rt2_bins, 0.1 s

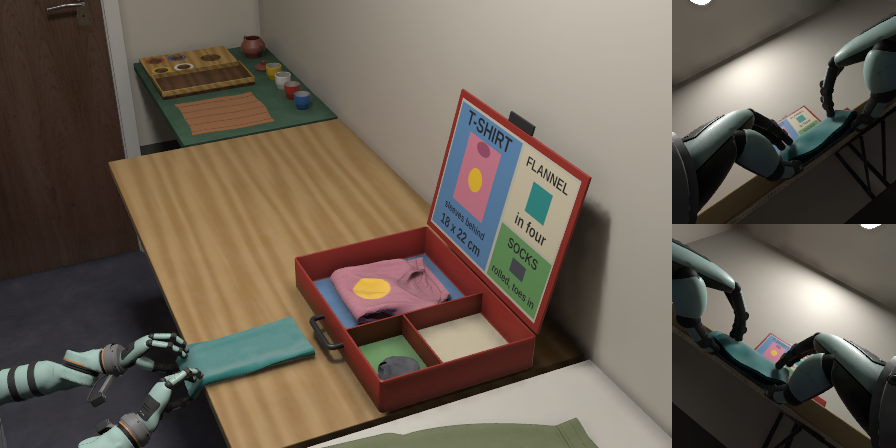R 551 -42 774, 85 37 -38, 38 7 92, 33, tips 13 20 104, 18 57 106, 4 74 105. L 553 48 775, 85 -38 -37, -37 7 -93, 25, tips 13 -21 105, 18 -57 106, 3 -59 106. Base. Camera 344 -1329 1882, 32 80 -51, 93 -38 -2

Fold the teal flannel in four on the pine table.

0 128 128 130 128 128 128 168 128 128 128 128 127 128 128 128 128 128 128 129 130 128 130 206 128 128 128 128 129 128 128 129 128 128 128 128
